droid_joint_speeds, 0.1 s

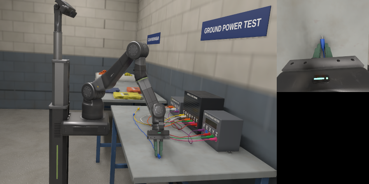R joints 42 56 92 -40 23 84, 408 -457 856, 0 -34 -94, -100 0 0, 14. Torso joints 512. Base. Camera 84 -1546 1370, 18 97 -17, 98 -17 7

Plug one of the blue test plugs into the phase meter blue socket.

[-0.08, -0.31, 0.07, 0.34, 0.19, -0.38, 1.00, -0.001, 0.000, 0.000, 0.00]
